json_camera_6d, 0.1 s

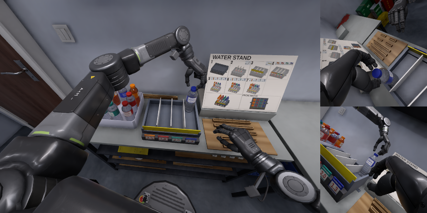R 251 122 470, -28 1 96, -30 -95 -8, 16, tips 15 31 124, 24 62 126, 6 62 126, -10 40 66, -21 39 60. L 168 -107 553, 2 67 74, -91 -29 28, 32, tips 15 -23 124, 24 -70 125, 6 -71 126, -10 -41 65, -21 -39 58. Base. Head 19 45. Camera 585, -2 -67 -74
{"right": {"position": [0.251, 0.122, 0.470], "rotation": [-0.912, 0.310, -0.269, -0.299, -0.951, -0.082], "gripper": 0.016, "thumb": [0.015, 0.031, 0.124], "index": [0.024, 0.062, 0.126], "middle": [0.006, 0.062, 0.126], "ring": [-0.010, 0.040, 0.066], "little": [-0.021, 0.039, 0.060]}, "left": {"position": [0.168, -0.107, 0.553], "rotation": [-0.407, 0.681, -0.609, -0.913, -0.292, 0.285], "gripper": 0.032, "thumb": [0.015, -0.023, 0.124], "index": [0.024, -0.070, 0.125], "middle": [0.006, -0.071, 0.126], "ring": [-0.010, -0.041, 0.065], "little": [-0.021, -0.039, 0.058]}, "base": [0.000, 0.000, 0.000], "head": [0.326, 0.783]}

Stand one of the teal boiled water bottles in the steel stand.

{"right": {"position": [0.251, 0.122, 0.470], "rotation": [-0.912, 0.312, -0.267, -0.301, -0.950, -0.082], "gripper": 0.016, "thumb": [0.015, 0.031, 0.124], "index": [0.024, 0.062, 0.126], "middle": [0.006, 0.062, 0.126], "ring": [-0.010, 0.040, 0.066], "little": [-0.021, 0.040, 0.060]}, "left": {"position": [0.123, -0.108, 0.546], "rotation": [-0.310, 0.707, -0.636, -0.951, -0.220, 0.219], "gripper": 0.033, "thumb": [0.015, -0.022, 0.124], "index": [0.024, -0.071, 0.125], "middle": [0.006, -0.071, 0.126], "ring": [-0.010, -0.041, 0.066], "little": [-0.021, -0.039, 0.059]}, "base": [0.000, 0.000, 0.000], "head": [0.325, 0.782]}
